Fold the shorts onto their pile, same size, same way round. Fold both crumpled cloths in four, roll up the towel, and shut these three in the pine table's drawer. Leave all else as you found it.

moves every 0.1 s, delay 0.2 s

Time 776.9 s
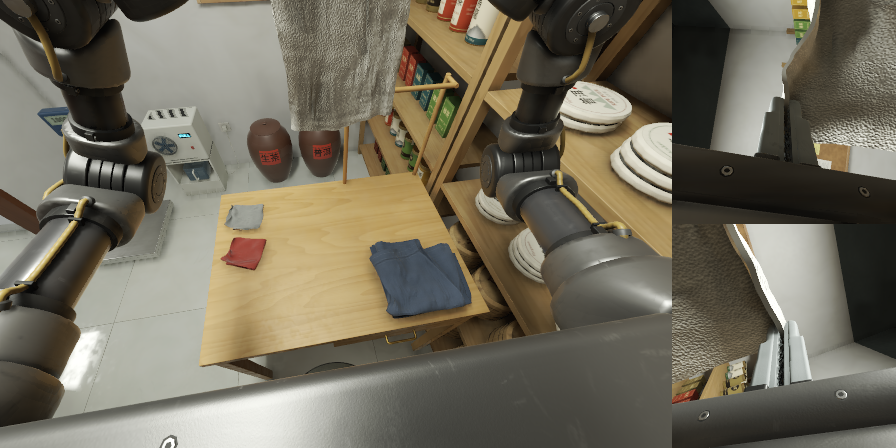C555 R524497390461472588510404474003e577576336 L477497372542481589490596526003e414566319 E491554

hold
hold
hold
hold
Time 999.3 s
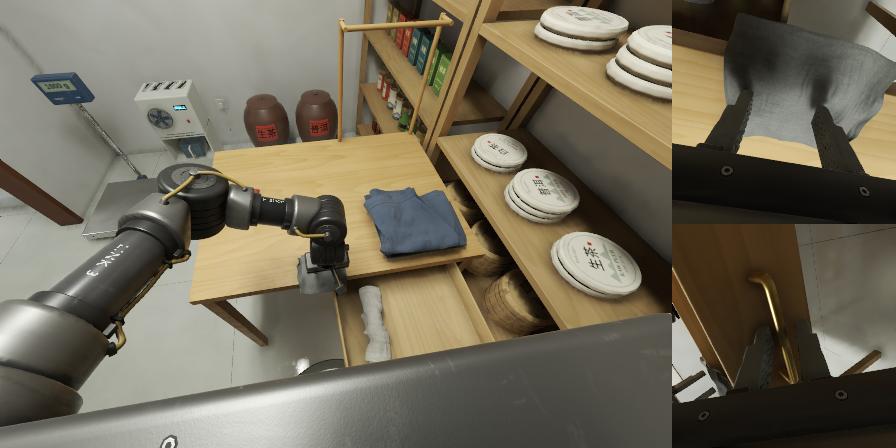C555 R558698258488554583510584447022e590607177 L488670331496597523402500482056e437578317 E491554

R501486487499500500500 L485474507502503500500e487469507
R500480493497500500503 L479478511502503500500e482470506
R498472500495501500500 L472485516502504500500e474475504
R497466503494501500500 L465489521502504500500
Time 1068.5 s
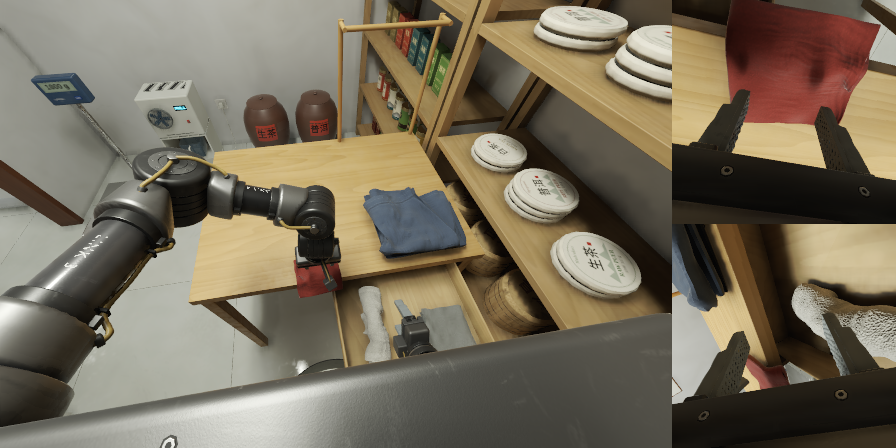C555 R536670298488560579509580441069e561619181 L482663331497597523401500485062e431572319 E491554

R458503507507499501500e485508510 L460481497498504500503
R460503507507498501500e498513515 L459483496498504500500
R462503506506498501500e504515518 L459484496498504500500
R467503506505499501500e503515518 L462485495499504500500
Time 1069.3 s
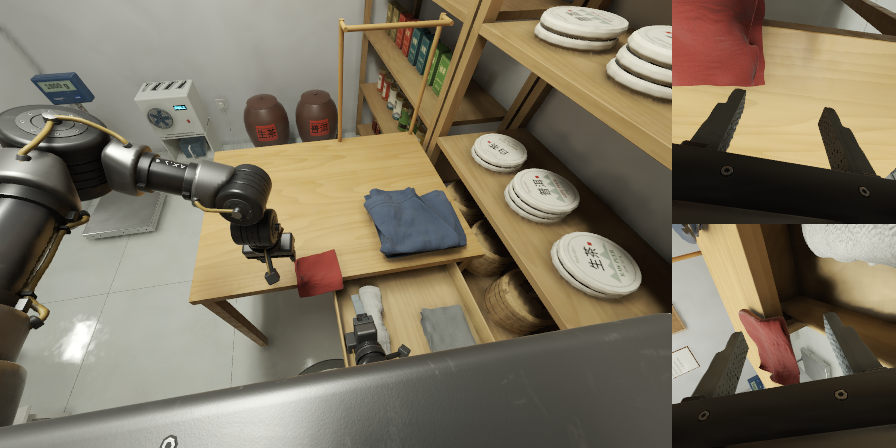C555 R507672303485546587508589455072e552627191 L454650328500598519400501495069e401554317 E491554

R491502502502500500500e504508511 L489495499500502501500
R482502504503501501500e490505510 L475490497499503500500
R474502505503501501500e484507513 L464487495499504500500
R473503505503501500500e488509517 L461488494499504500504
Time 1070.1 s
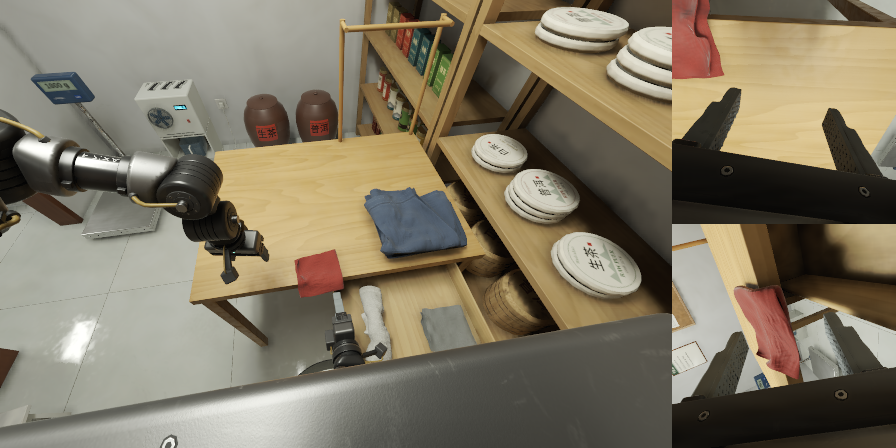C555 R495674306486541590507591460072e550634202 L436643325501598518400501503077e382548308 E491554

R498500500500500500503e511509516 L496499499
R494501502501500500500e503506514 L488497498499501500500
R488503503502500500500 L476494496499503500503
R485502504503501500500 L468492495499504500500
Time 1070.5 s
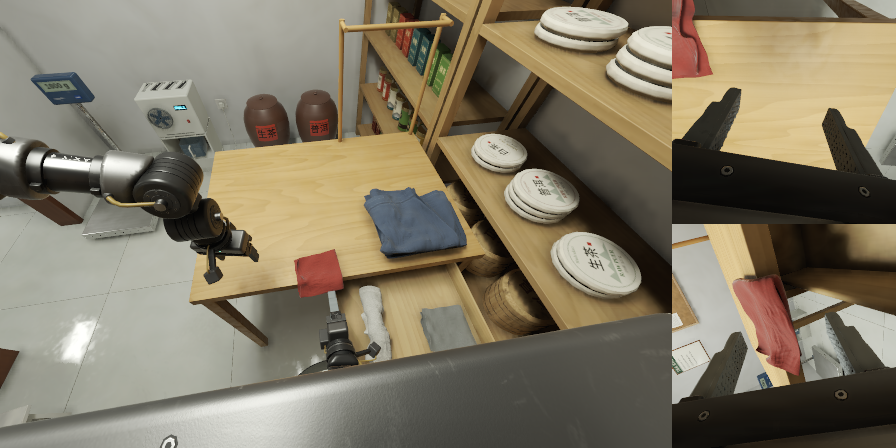C555 R493674306486540591506592461075e552636207 L433642325501598518400501505077e379547306 E491554

R486502503 L469493495499504500500
R490501502 L477495496
R495501502501500501500e498503508 L486497498500502500500
L494498499
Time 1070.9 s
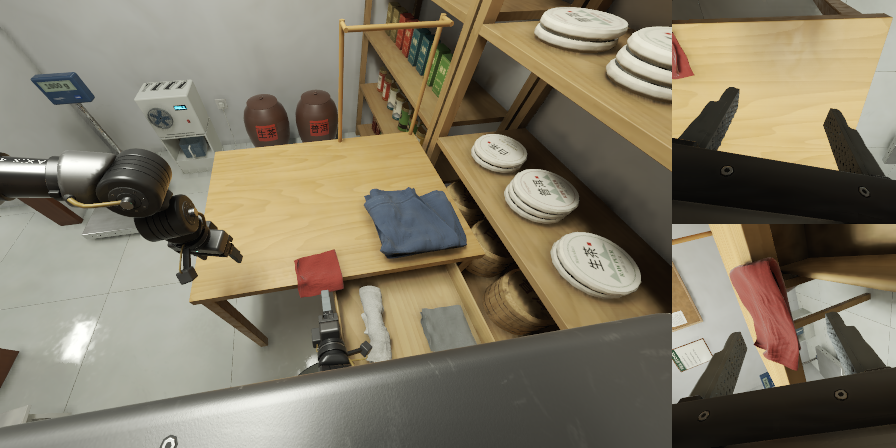C554 R488675308487537592506593463075e549637211 L422640323502599516400501509080e370545299 E491554

hold
R500500500 L499500500
hold
hold
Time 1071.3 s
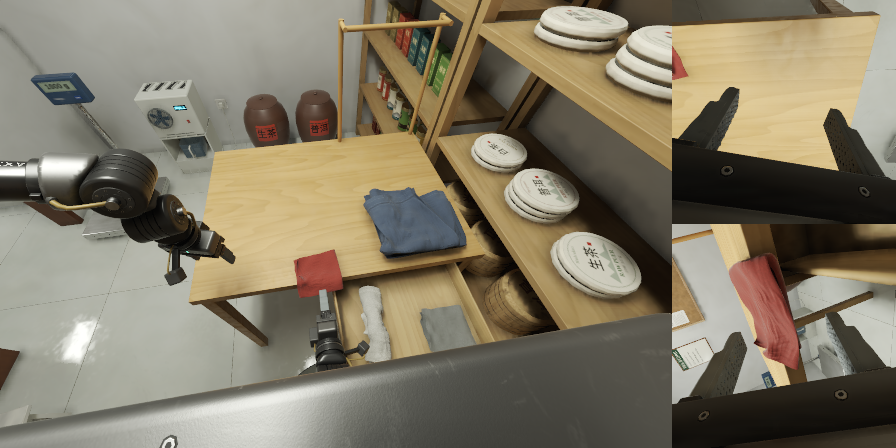C555 R487675308486536592505593464075e548638212 L419639323503599516401501511080e365545295 E491554

R500500501
R500501503
R500501504
R500501505501500500500
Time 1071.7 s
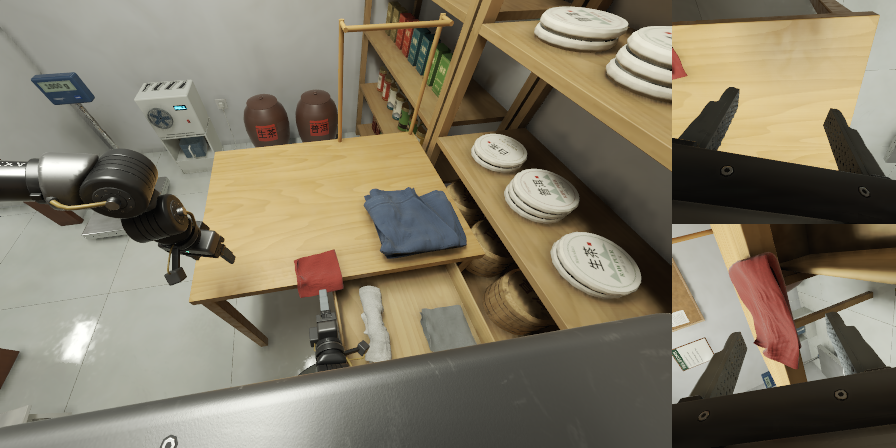C555 R487675308486536592505593464075e548638212 L419639323503599516401501511080e365545295 E491554

R499501506
R499501507
R499501507
R500501506
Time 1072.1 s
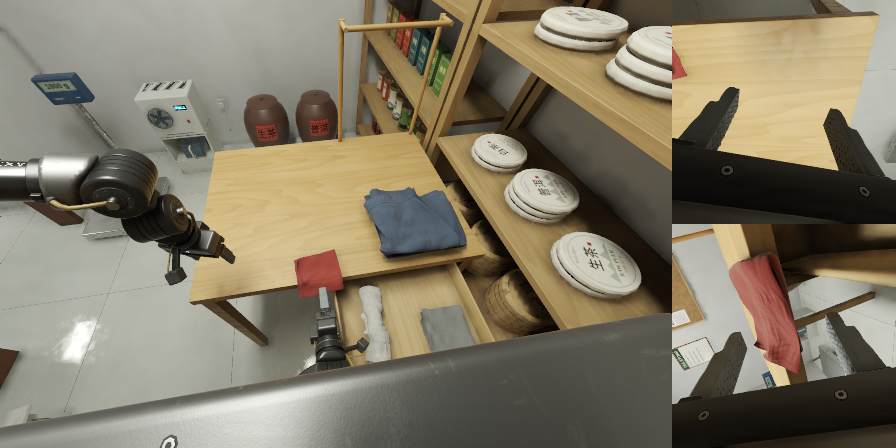C555 R487676310486536592505593465075e548638214 L419639323503599516401501511080e365545295 E491554

R499501506
R499500506501500500500
R499500507
R499500507
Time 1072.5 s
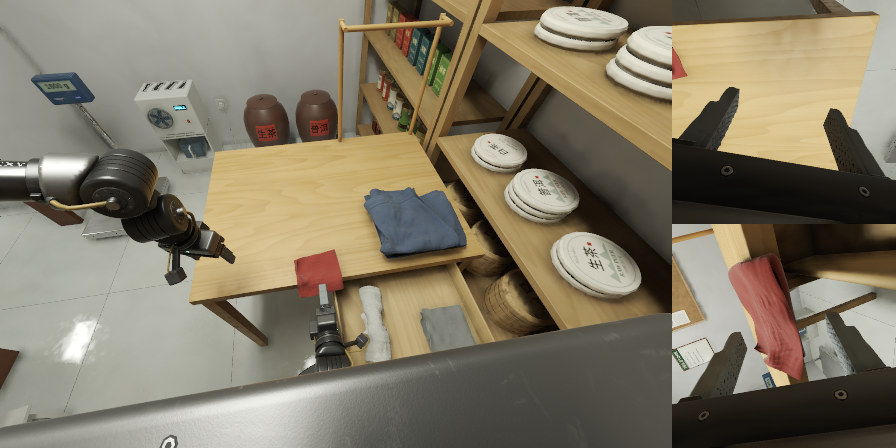C555 R486676312486536592505593465075e547639216 L419639323503599516401501511080e365545295 E491554

R499500507
R499500506
R499501506
R499501506
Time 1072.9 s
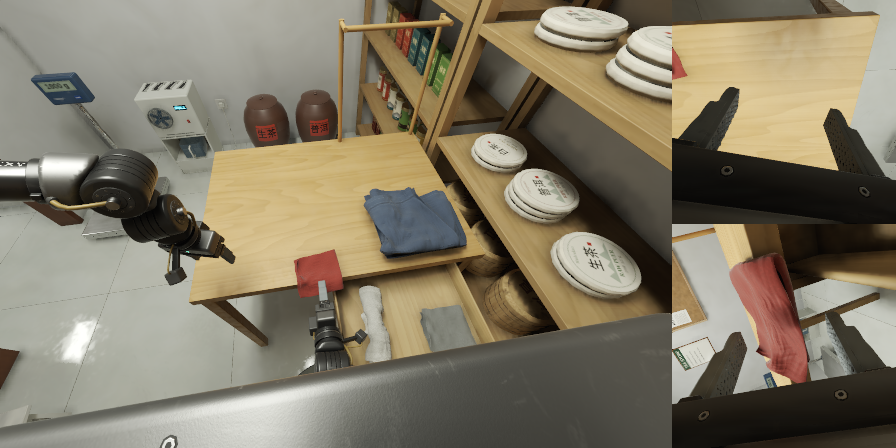C555 R486676315486535593505594466075e546639217 L419639323503599516401501511080e365545295 E491554

R499500507
R499499507e502503509
R499500507e503504511
R500500506e504504512
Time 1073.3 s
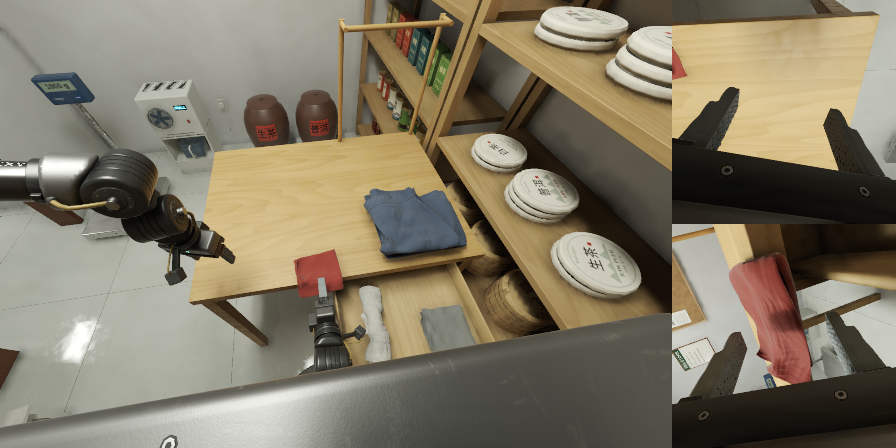C555 R485677318486535593505594466075e545640219 L419639323503599516401501511080e365545295 E491554

R499500506e503503510
R500500506501500500500e502503510
R499500506
R499500506
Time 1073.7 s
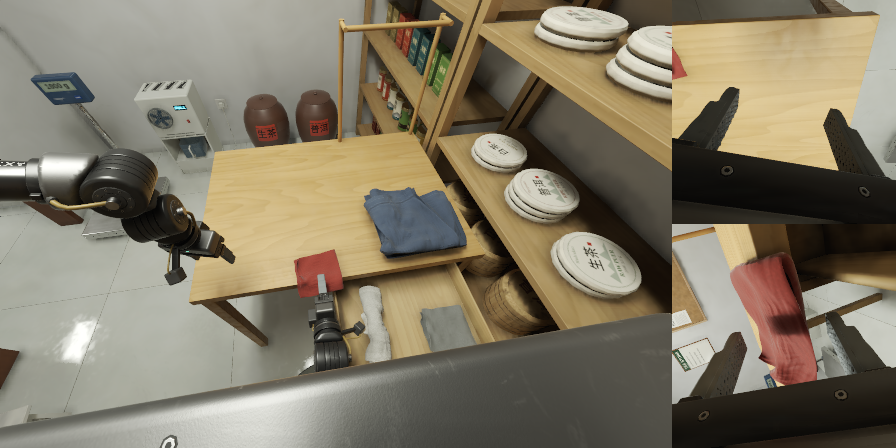C555 R485676320486535593505594466075e546641223 L419639323503599516401501511080e365545295 E491554

R499500507
R499500506
R499500506
R499500504
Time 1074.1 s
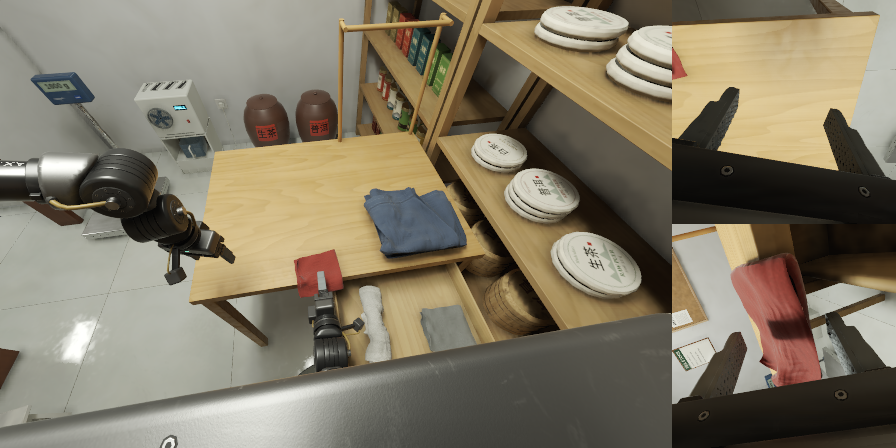C555 R485676322486534593505594466075e546642226 L419639323503599516401501511080e365545295 E491554

hold
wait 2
R501499500500500500497
hold
R501499500500500500495
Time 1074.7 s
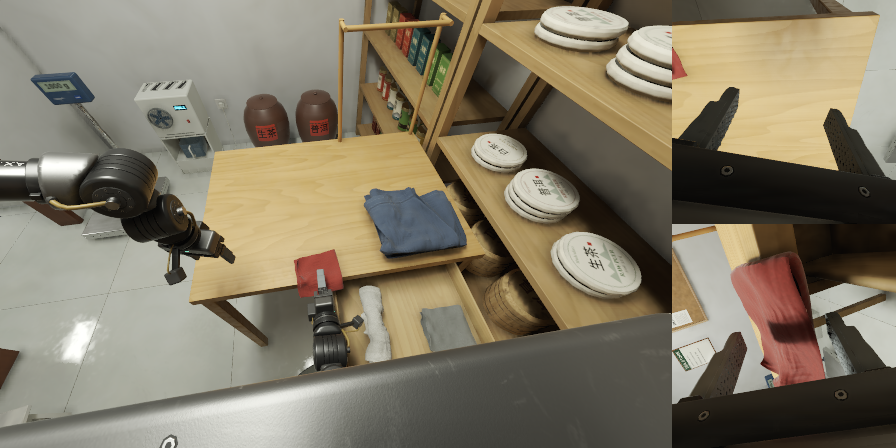C555 R484677324486534593505594466075e545642227 L419639323503599516401501511080e365545295 E491554

R500499499
R500498498499500500494
R500497498
R501497498500499500495
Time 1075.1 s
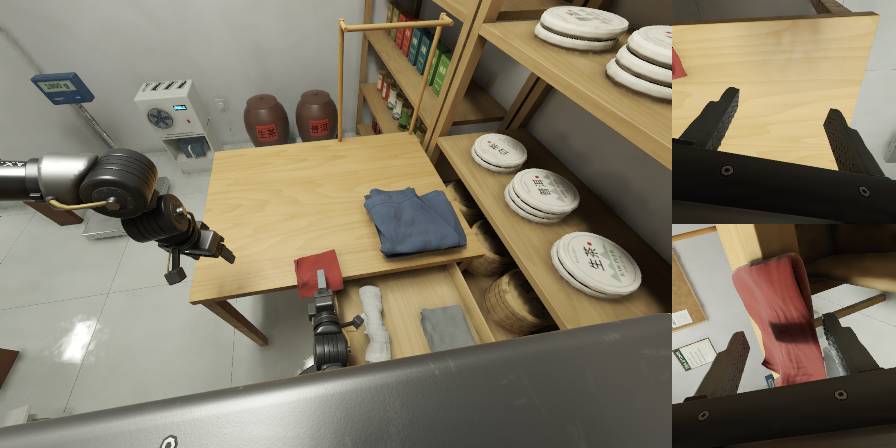C555 R485676324486534593505594466069e546642227 L419639323503599516401501511080e365545295 E491554

R501497497
R501497496500500500495
R500495496
R500495496500500500494
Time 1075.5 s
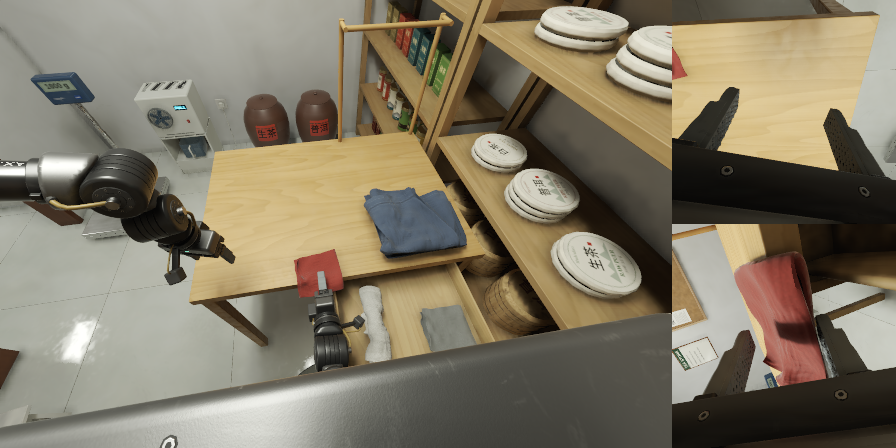C555 R485675323486534593506594466058e547642226 L419639323503599516401501511080e365545295 E491554

R501495496
R501495496500500500494
R501494496
R500494496500500500495
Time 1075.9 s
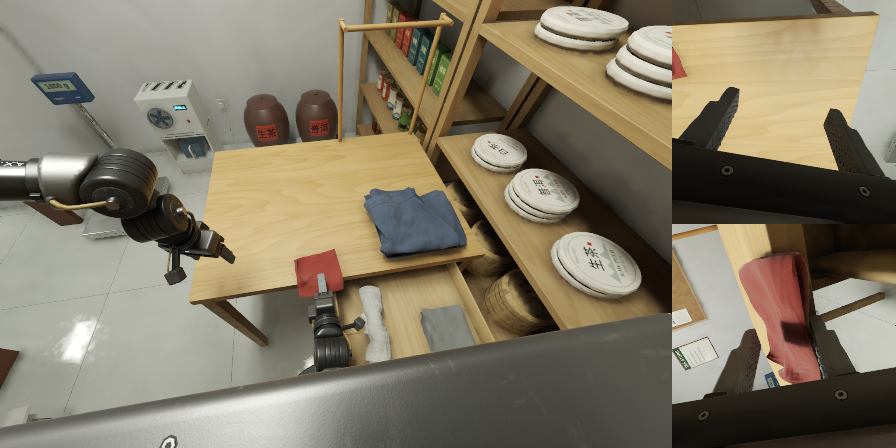C555 R485673321486535593506594466041e547641224 L419639323503599516401501511080e365545295 E491554

R501494496
R501494497500500500497
R501494499
R500494501
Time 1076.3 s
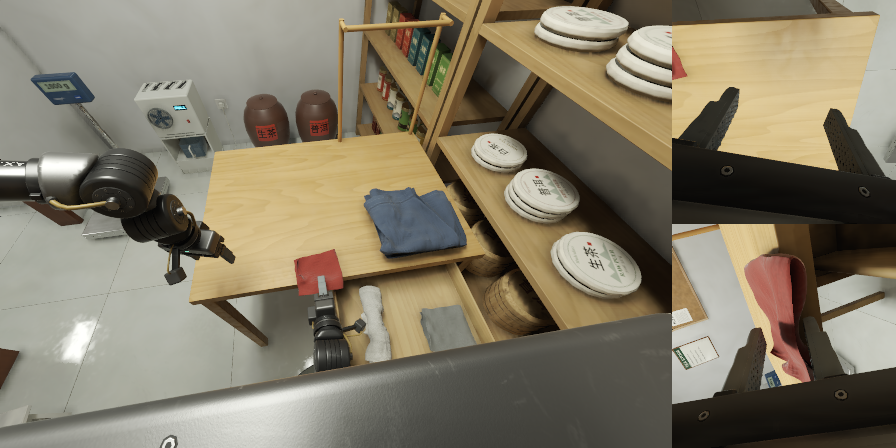C555 R485671320486535593506594466033e547641223 L419639323503599516401501511080e365545295 E491554

R500494502
R500495502
R500497501
hold
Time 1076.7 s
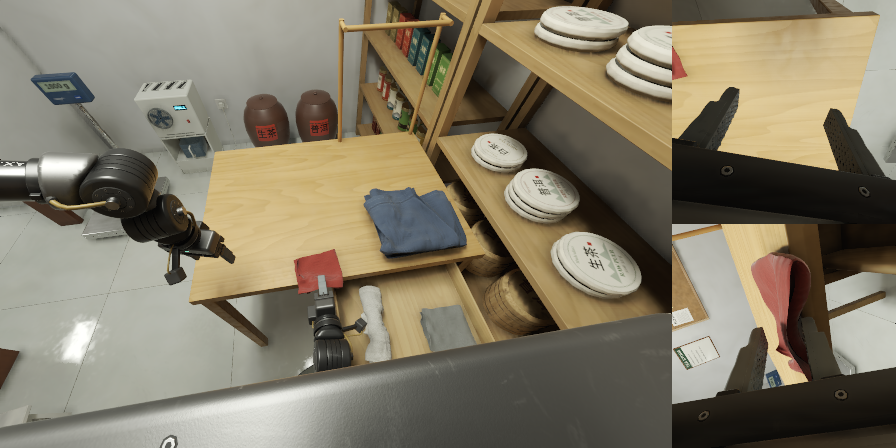C555 R485669320486535593505594466033e547641223 L419639323503599516401501511080e365545295 E491554

hold
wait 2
R500500502
R499500503500500500497
R499500505
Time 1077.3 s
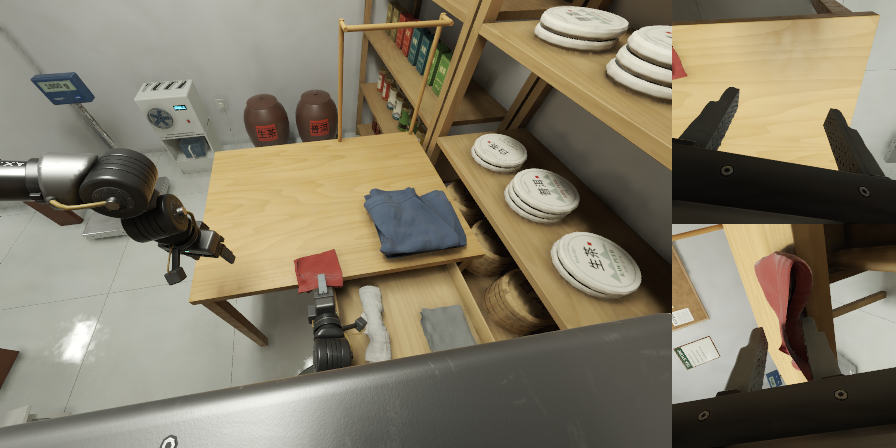C555 R485668320486535593505594466033e547641223 L419639323503599516401501511080e365545295 E491554

R499501506
R499501507
R499501507
R499500507501500500500
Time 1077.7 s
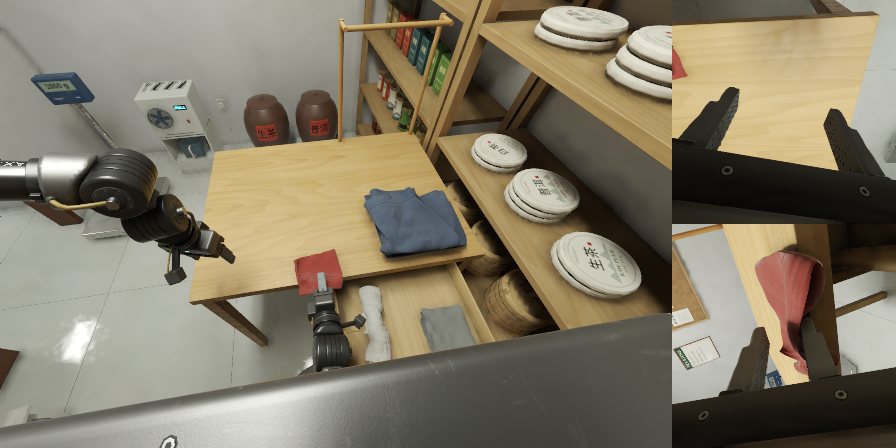C555 R485668322486535593505594466030e546641224 L419639323503599516401501511080e365545295 E491554

R499500506
R499500505
hold
hold
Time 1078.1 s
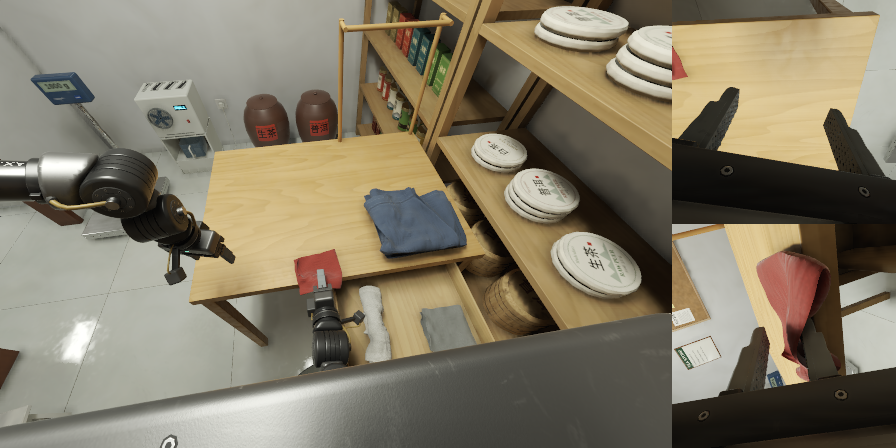C555 R484669325486534593505594467030e545642226 L419639323503599516401501511080e365545295 E491554

R500500500
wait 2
R500501500500500500494
R500502500500500500486
R500503500
R500504499500500500483
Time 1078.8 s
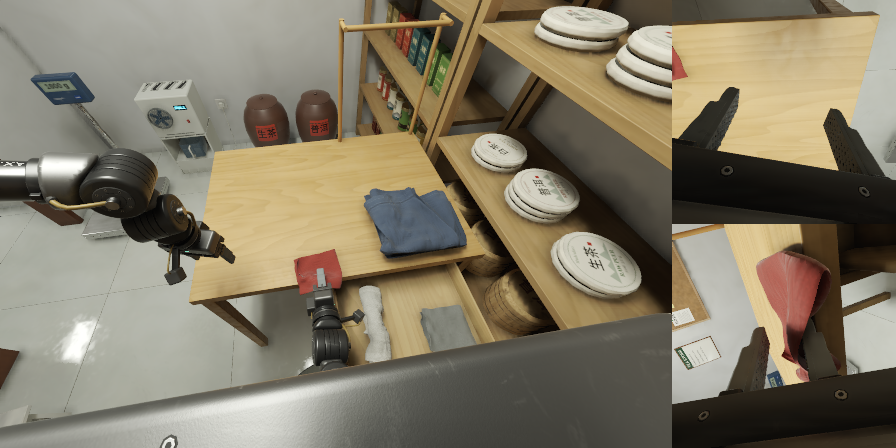C555 R484669325486534593505594466030e545642226 L419639323503599516401501511080e365545295 E491554

R500504498
R501504498499500501497
R501503499
R501503499500500500503
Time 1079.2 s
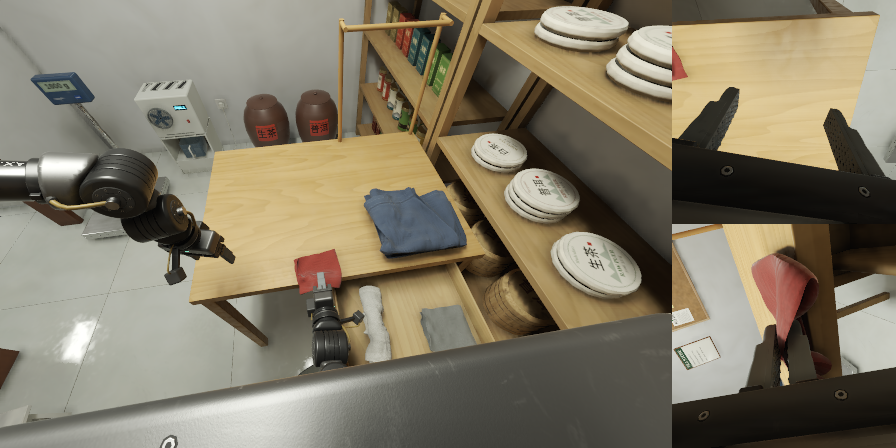C555 R484670325486534593505594466004e545642226 L419639323503599516401501511080e365545295 E491554

hold
hold
hold
hold
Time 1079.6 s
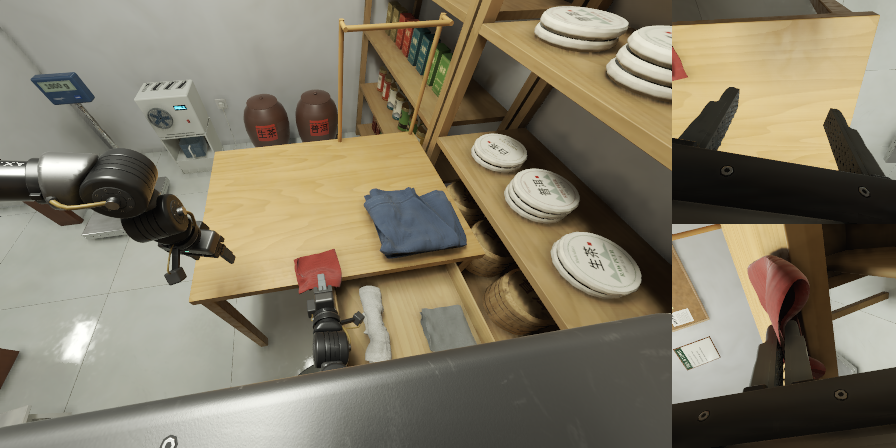C555 R484671324486534593505594466004e545642226 L419639323503599516401501511080e365545295 E491554

hold
R500500500500500500495
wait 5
R500500499
R500500497e502500501
R501501495
R502502494
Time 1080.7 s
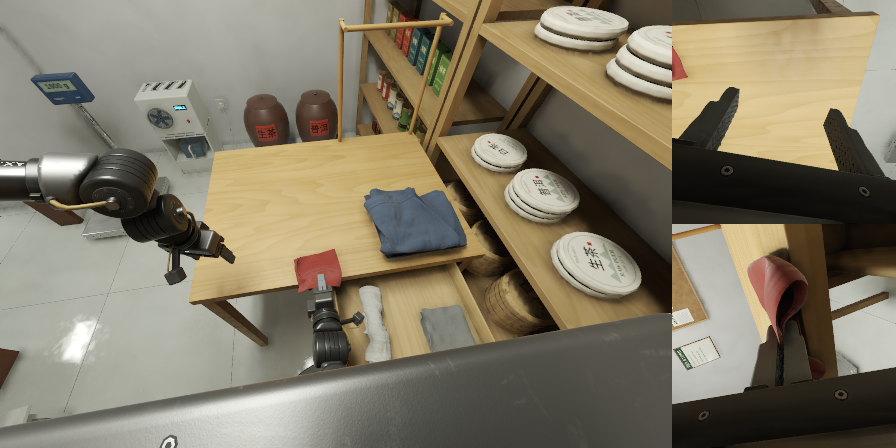C555 R484671324486534593505594466003e546642226 L419639323503599516401501511080e365545295 E491554

R502503493
R501502493
R501502494
R500501497
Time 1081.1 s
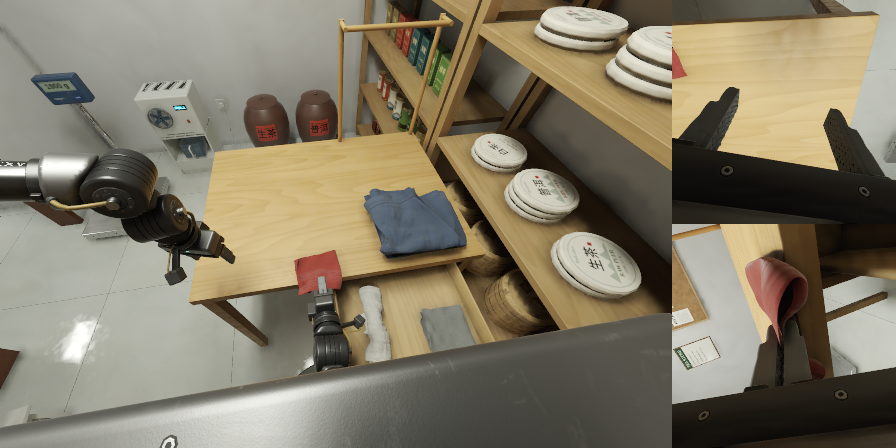C555 R485672322486534593505594466003e547642225 L419639323503599516401501511080e365545295 E491554

hold
hold
hold
R500500500500500500510
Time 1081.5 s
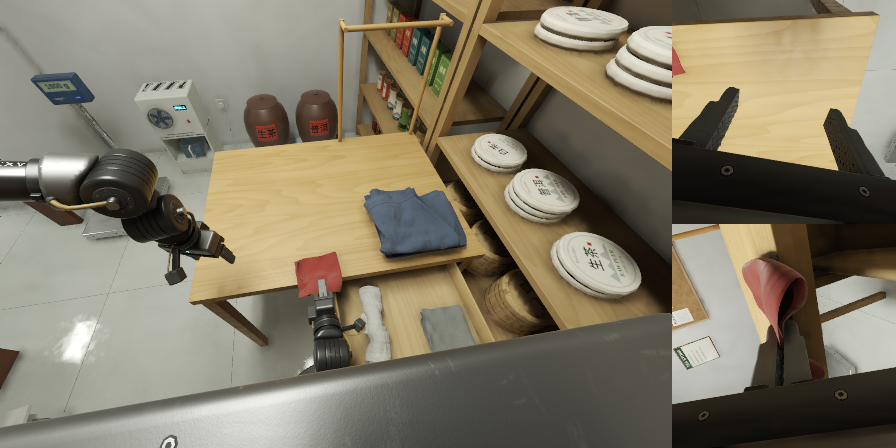C555 R485673321486534593505594466003e547641224 L419639323503599516401501511080e365545295 E491554

R500499500500500500504
R500498500500500500509
R501497500
R501497499499500500520
hold
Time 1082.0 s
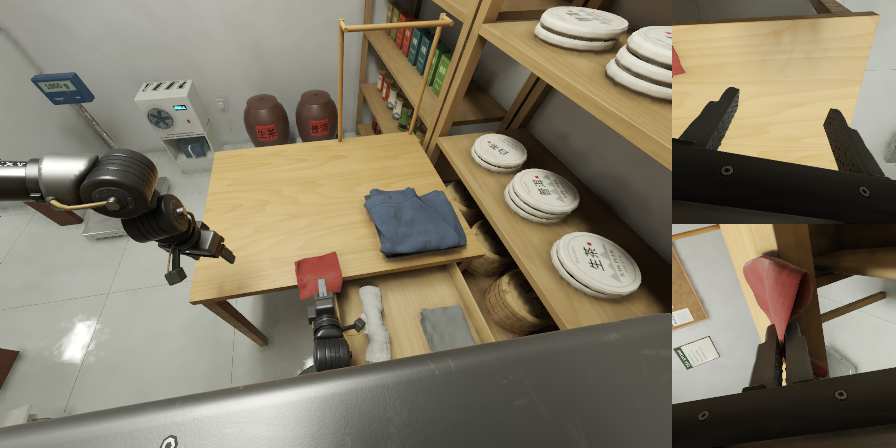C555 R485672321486534593505594466005e547641224 L419639323503599516401501511080e365545295 E491554

R500499499500501500513
R500500498
R500502496500500500513
R501503494
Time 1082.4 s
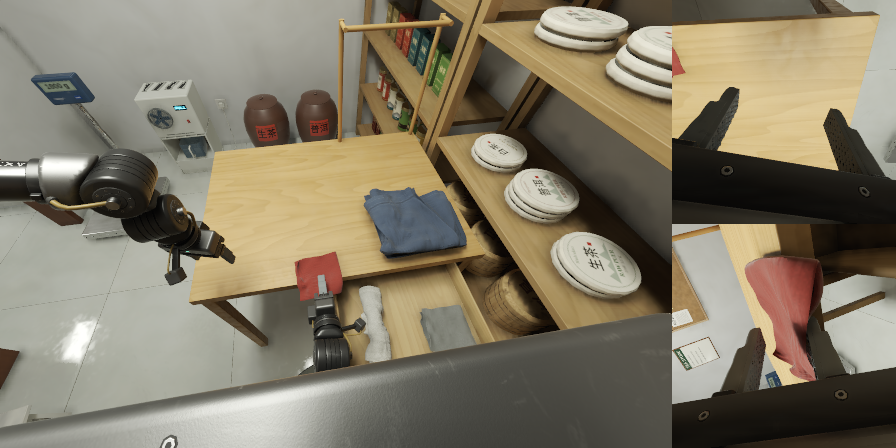C555 R485671320486535593505594466037e547641224 L419639323503599516401501511080e365545295 E491554

R501504495500500500513
R501505496
R501506498
R501507498500500500509
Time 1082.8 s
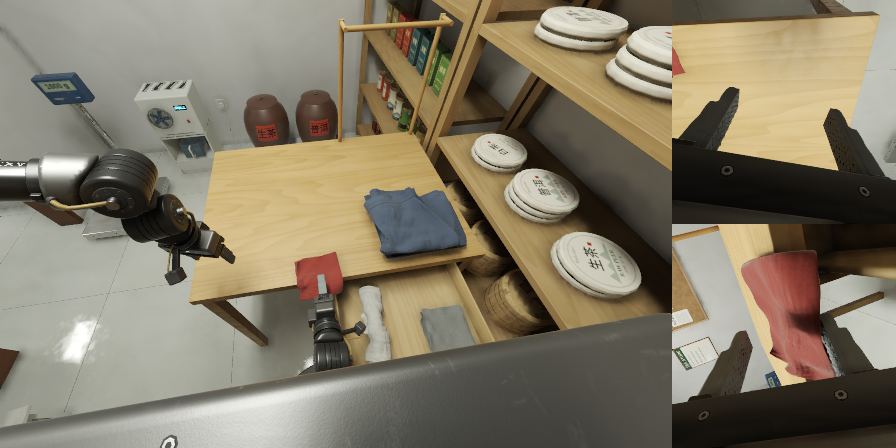C555 R485673319486535593505594466064e547641222 L419639323503599516401501511080e365545295 E491554

R501506499
R500506499500500500503
R500506499
R500505499
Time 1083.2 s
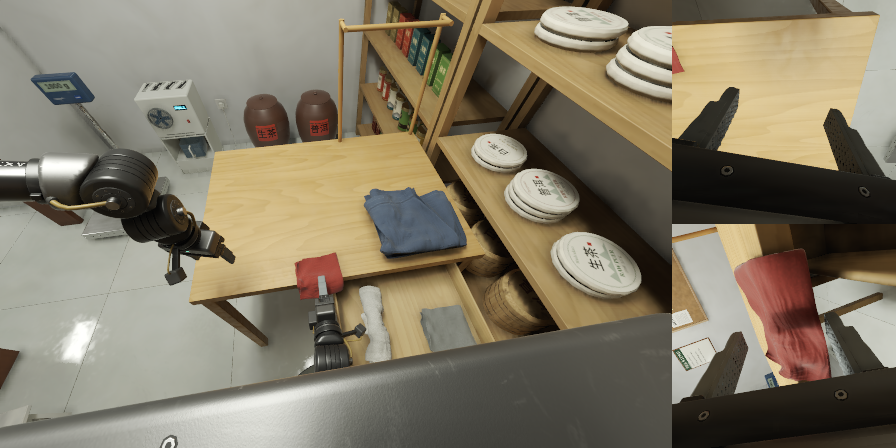C555 R486675318486534593505594466076e547641222 L419639323503599516401501511080e365545295 E491554

R500503500
hold
hold
hold
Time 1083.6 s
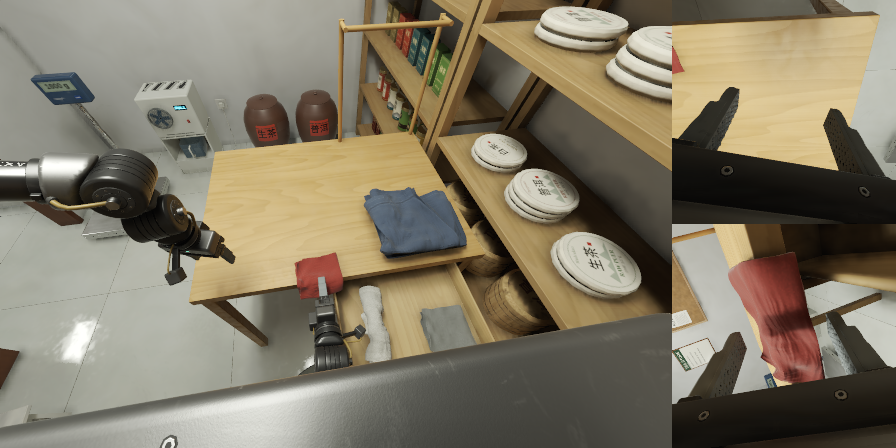C555 R486677318486535593505594466076e547641222 L419639323503599516401501511080e365545295 E491554

hold
R499500502
R499500504
R499500505
R500500506
R499500506
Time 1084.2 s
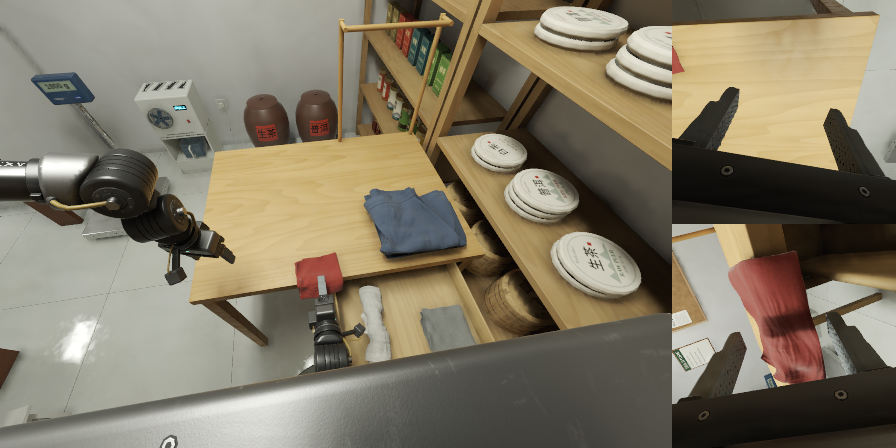C555 R485677319486535593505594466076e546641223 L419639323503599516401501511080e365545295 E491554

R499500507500499499500
R499500506
R500500507500500500503
R499500507
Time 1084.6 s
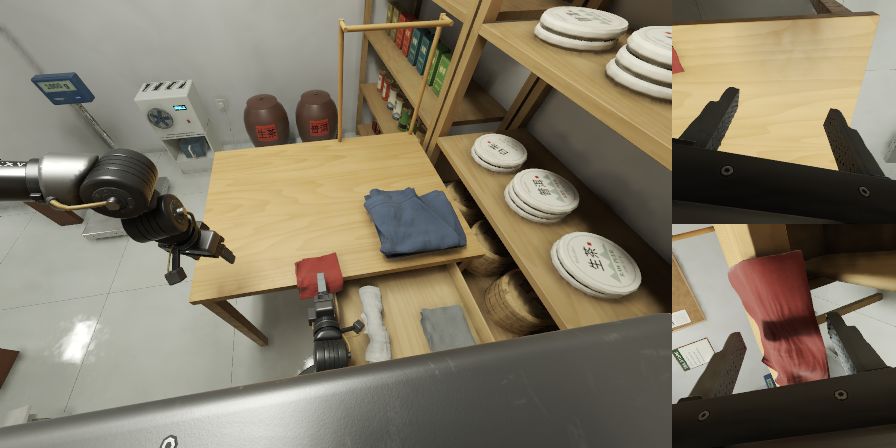C555 R485677321486535593506594466076e546641224 L419639323503599516401501511080e365545295 E491554

R499499507500500500500
R499499506
R499500505
R499500504
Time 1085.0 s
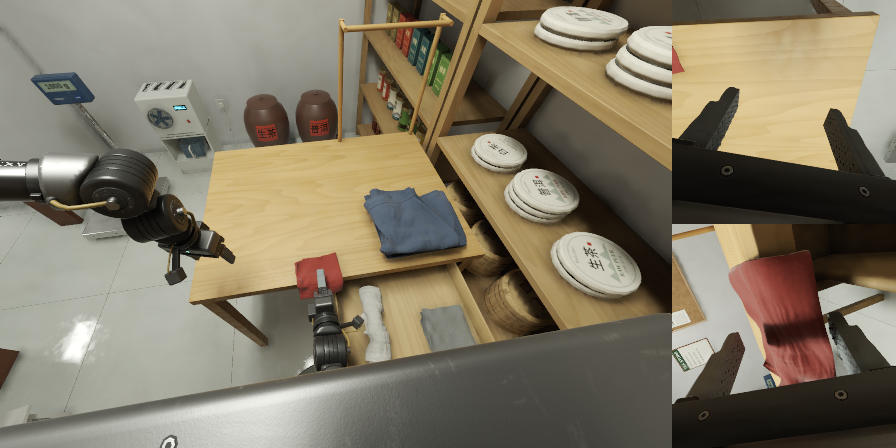C555 R485677324486535593506594466079e545642227 L419639323503599516401501511080e365545295 E491554

hold
R500500501
hold
hold
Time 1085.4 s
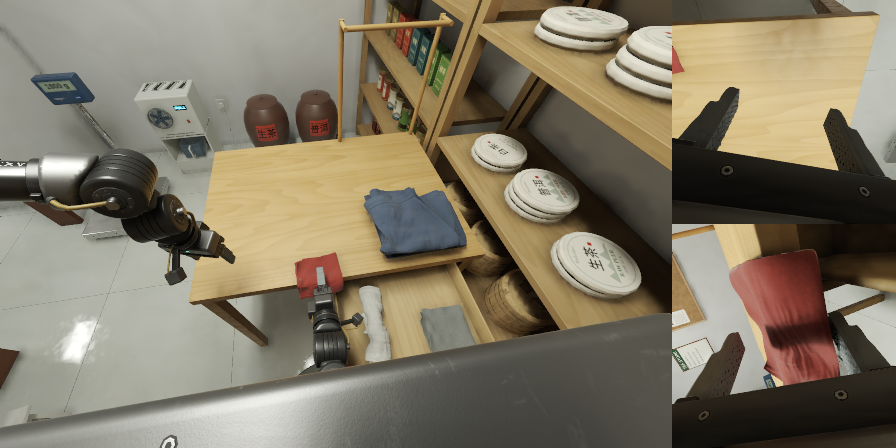C555 R484677325486535593506594466079e545642228 L419639323503599516401501511080e365545295 E491554

R500500500501500500497
R500499500
hold
R501498499500500500497
R501497499500500500492e503501502
R501496498500500501500
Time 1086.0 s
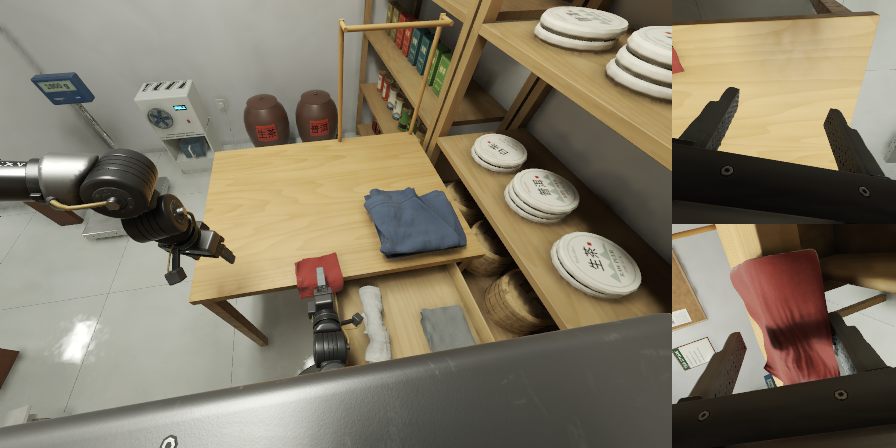C555 R484677325486534593506594467076e545642228 L419639323503599516401501511080e365545295 E491554

R501495498500500501494
R501496497
R501495497500500500495
R500495497
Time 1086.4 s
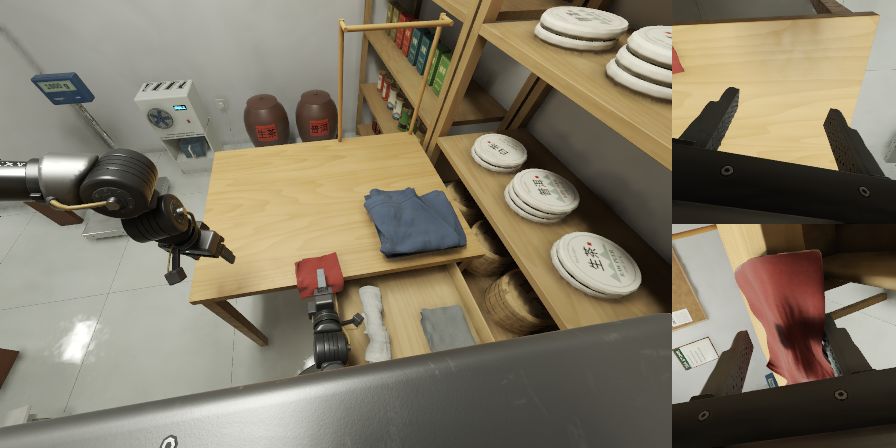C555 R485675325486534593505594466062e546642228 L419639323503599516401501511080e365545295 E491554

R501494496500500500494
R500494496
R501495496500500500497
R500495497
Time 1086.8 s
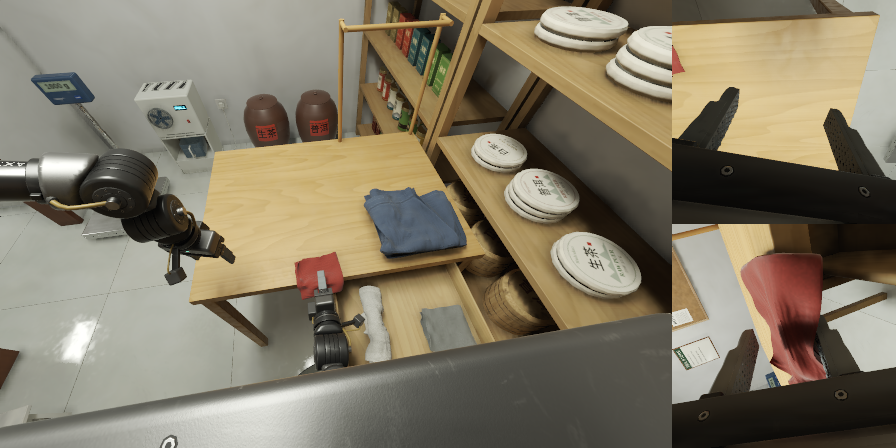C555 R485673323486534593505594466051e546642226 L419639323503599516401501511080e365545295 E491554

R501495497
R500495497
hold
R500498499
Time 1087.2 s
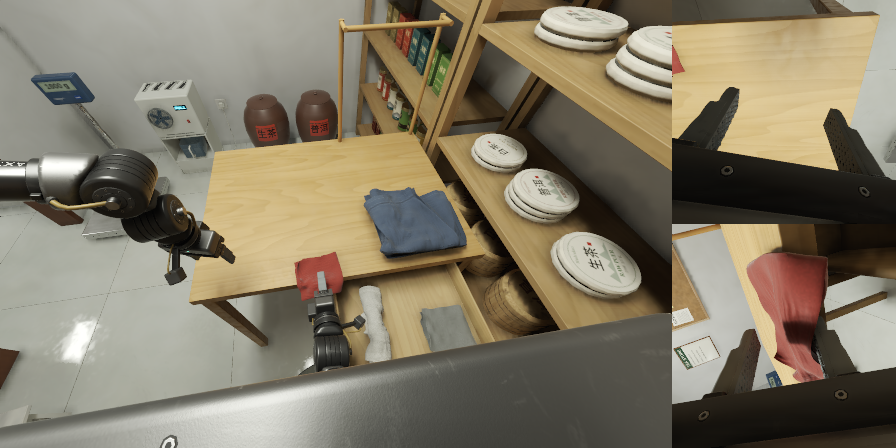C555 R485671322486534593505594466048e547642225 L419639323503599516401501511080e365545295 E491554

hold
hold
hold
R501499500500500500497
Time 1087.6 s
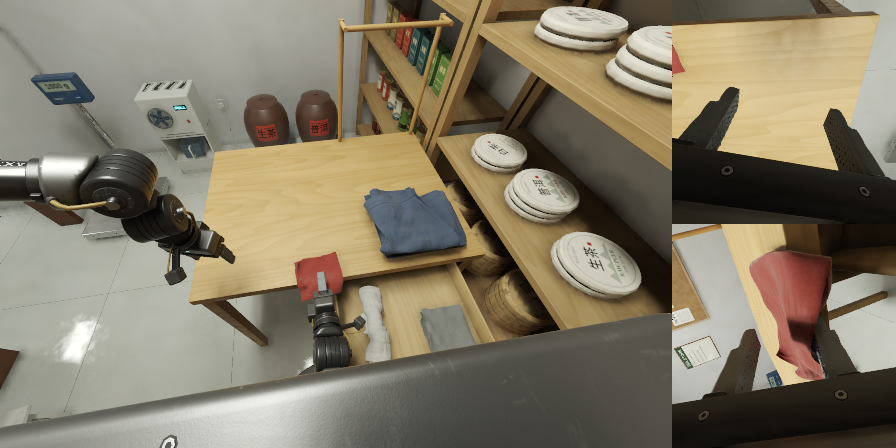C555 R485671321486534593505594466048e547641224 L419639323503599516401501511080e365545295 E491554

hold
R501498499
R500497498
R500496497500501500494
R500495498
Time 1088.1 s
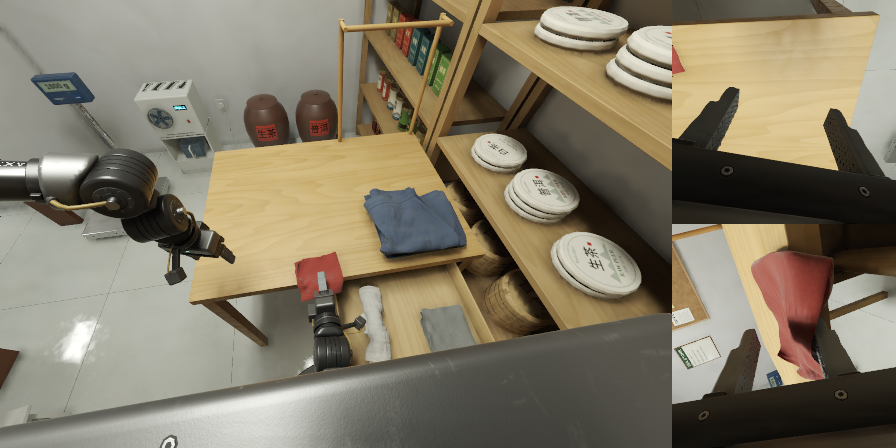C555 R485670321486534593505594466048e547641224 L419639323503599516401501511080e365545295 E491554

R500495499500500500493
R500494500
R501495500
R501496500
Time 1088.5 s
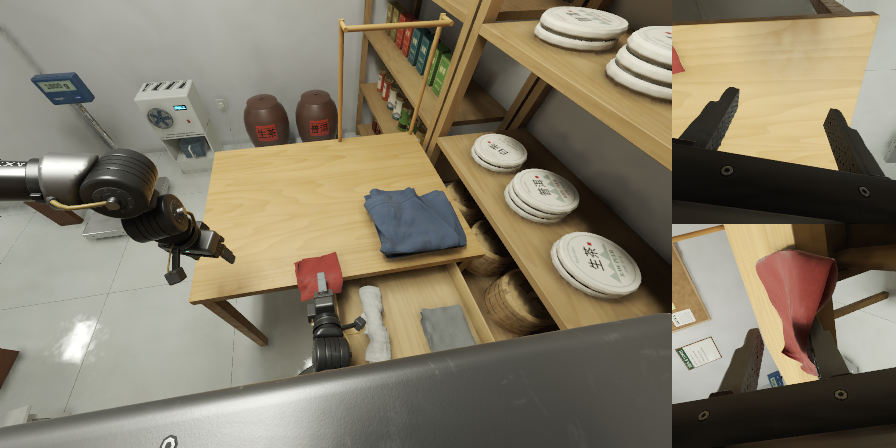C555 R485668321486534593505594466041e546641223 L419639323503599516401501511080e365545295 E491554

R500497499
hold
hold
hold
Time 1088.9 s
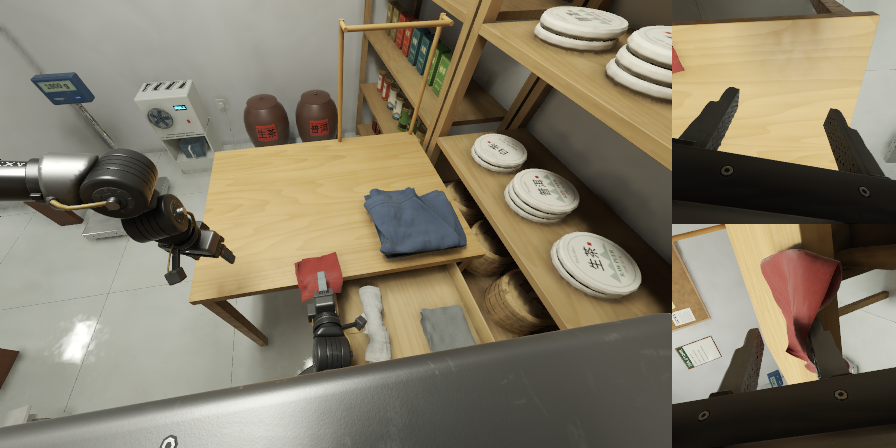C555 R485667321486534593505594466041e547641223 L419639323503599516401501511080e365545295 E491554

R500501501500500500495
R500502501500500500486
R500504501
R500505501500500500491
R500506501
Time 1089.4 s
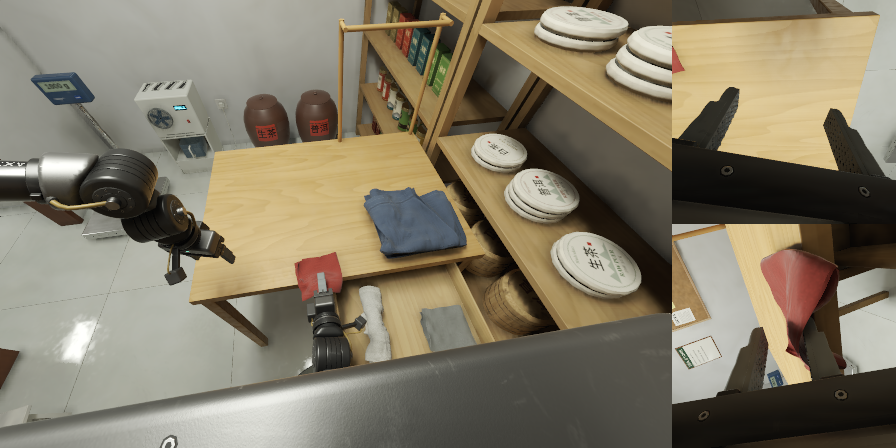C555 R485667321486534593505594466027e546641223 L419639323503599516401501511080e365545295 E491554

R500506500500500500491
R501506499
R501506499500500500497
R501505499
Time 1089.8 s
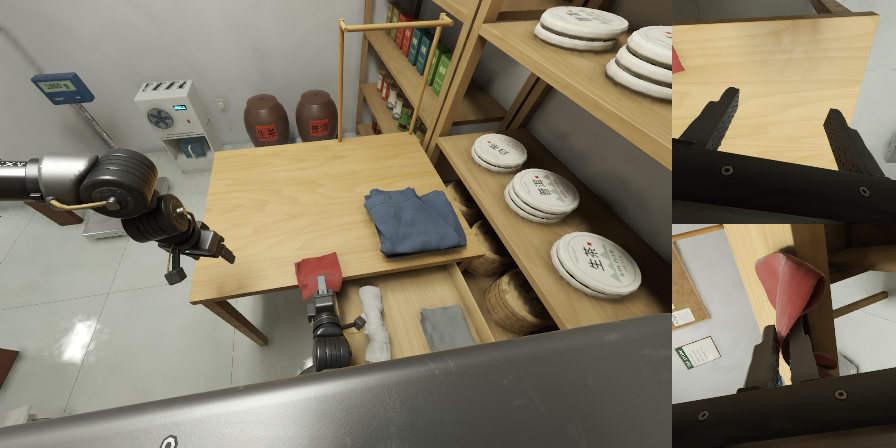C555 R485669321486534593505594466007e546641223 L419639323503599516401501511080e365545295 E491554

R500504500500500500503
hold
hold
hold
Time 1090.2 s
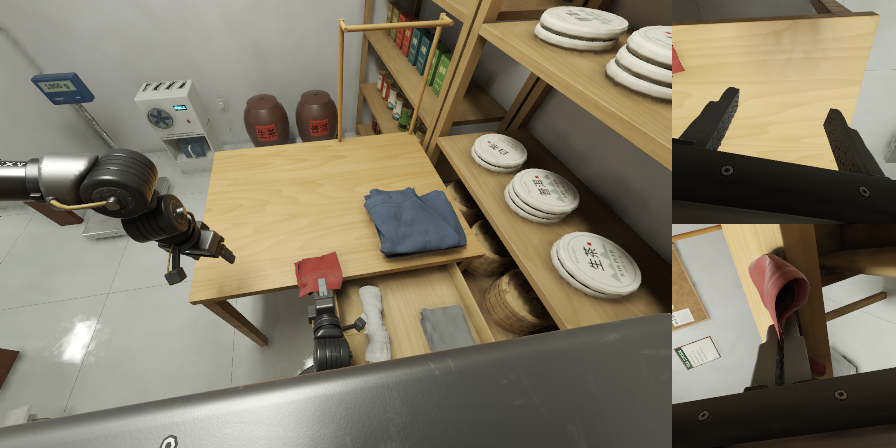C555 R485671321486534593505594466003e547641223 L419639323503599516401501511080e365545295 E491554

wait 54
R500499499
R500499499500500500509
R500498499
R500498500500500500522
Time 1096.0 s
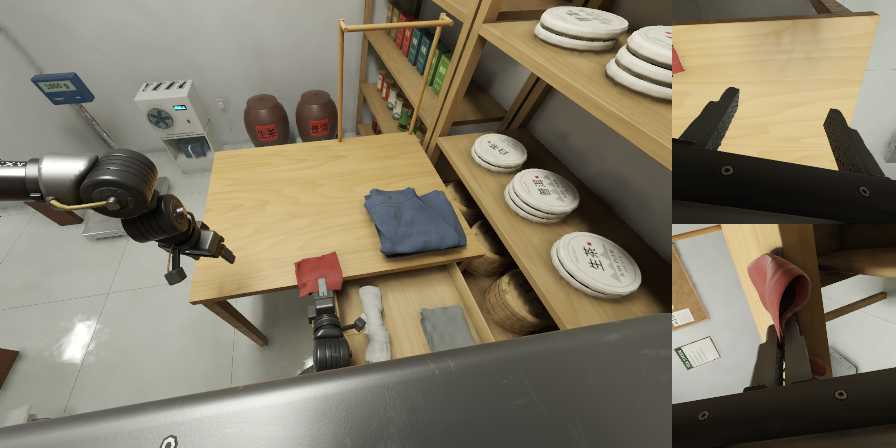C555 R485671321486534593505594466004e547641224 L419639323503599516401501511080e365545295 E491554

R500498499
R500499499500500500516
R500501497
R501503495500500500514
